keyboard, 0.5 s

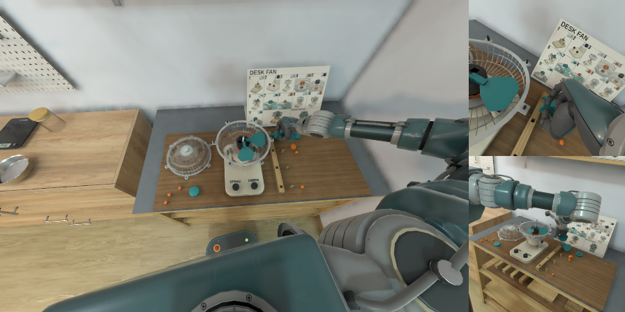R 197 567 425, -23 97 -3, -14 -1 99, 1, tips 18 34 106, 19 56 109, 7 44 64, -10 41 57, -22 41 52. Base. Head -14 60. Camera 725, 0 87 49, 100 0 0

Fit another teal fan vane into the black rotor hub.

> a21 r51 s4 q19 x1 middle 0 1 -1 ring 0 1 -1
